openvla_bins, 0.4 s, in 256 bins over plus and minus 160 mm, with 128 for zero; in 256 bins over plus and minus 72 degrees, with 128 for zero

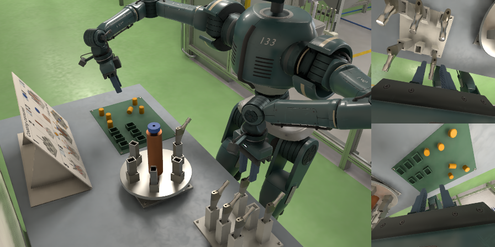R -254 -138 1439, 28 76 59, -18 -56 81, 32. L 175 138 1072, -2 82 57, -52 -49 70, 34. Base. Camera 895, 1 -82 -57

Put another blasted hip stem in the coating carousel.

128 128 128 128 128 128 75 127 144 140 128 128 129 78 128 128 128
